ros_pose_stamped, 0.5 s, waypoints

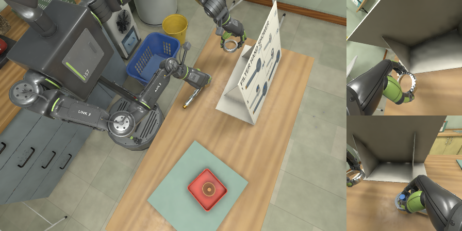R 545 204 61, 17 59 -79, 96 -28 0, 5, tips 16 33 124, 16 61 125, 6 44 66, -10 42 59, -21 40 54. L 607 383 101, 1 -1 -100, -94 -35 0, 61, tips 16 -7 124, 24 -83 125, 5 -84 125, -10 -43 56, -22 -41 51. Base. Camera 631 -249 783, -21 27 -94, 92 38 -9
right_pose: {position: {x: 0.5450, y: 0.2035, z: 0.0609}, orientation: {x: -0.756, y: -0.569, z: -0.257, w: 0.196}}
right_gripper: {position: 0.0048}
right_thumb: {thumb_x: 0.0161, thumb_y: 0.0328, thumb_z: 0.1242}
right_index: {index_x: 0.0160, index_y: 0.0610, index_z: 0.1255}
right_middle: {middle_x: 0.0060, middle_y: 0.0442, middle_z: 0.0662}
right_ring: {ring_x: -0.0099, ring_y: 0.0424, ring_z: 0.0586}
right_little: {little_x: -0.0211, little_y: 0.0405, little_z: 0.0537}
left_pose: {position: {x: 0.6066, y: 0.3833, z: 0.1014}, orientation: {x: 0.821, y: -0.571, z: 0.004, w: 0.001}}
left_gripper: {position: 0.0612}
left_thumb: {thumb_x: 0.0161, thumb_y: -0.0069, thumb_z: 0.1244}
left_index: {index_x: 0.0236, index_y: -0.0825, index_z: 0.1254}
left_middle: {middle_x: 0.0055, middle_y: -0.0836, middle_z: 0.1255}
left_ring: {ring_x: -0.0100, ring_y: -0.0430, ring_z: 0.0559}
left_little: {little_x: -0.0219, little_y: -0.0415, little_z: 0.0510}
base: {forward: 0.0000, left: 0.0000, turn_left: 0.000}

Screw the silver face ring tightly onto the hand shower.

right_pose: {position: {x: 0.5437, y: 0.1992, z: 0.0541}, orientation: {x: -0.738, y: -0.557, z: -0.305, w: 0.230}}
right_gripper: {position: 0.0000}
right_thumb: {thumb_x: 0.0165, thumb_y: 0.0374, thumb_z: 0.1231}
right_index: {index_x: 0.0167, index_y: 0.0560, index_z: 0.1242}
right_middle: {middle_x: 0.0059, middle_y: 0.0443, middle_z: 0.0665}
right_ring: {ring_x: -0.0099, ring_y: 0.0414, ring_z: 0.0596}
right_little: {little_x: -0.0212, little_y: 0.0409, little_z: 0.0535}
left_pose: {position: {x: 0.6067, y: 0.3830, z: 0.1016}, orientation: {x: 0.821, y: -0.571, z: 0.004, w: 0.001}}
left_gripper: {position: 0.0463}
left_thumb: {thumb_x: 0.0189, thumb_y: -0.0460, thumb_z: 0.1164}
left_index: {index_x: 0.0227, index_y: -0.0635, index_z: 0.1233}
left_middle: {middle_x: 0.0057, middle_y: -0.0652, middle_z: 0.1213}
left_ring: {ring_x: -0.0103, ring_y: -0.0424, ring_z: 0.0562}
left_little: {little_x: -0.0212, little_y: -0.0407, little_z: 0.0517}
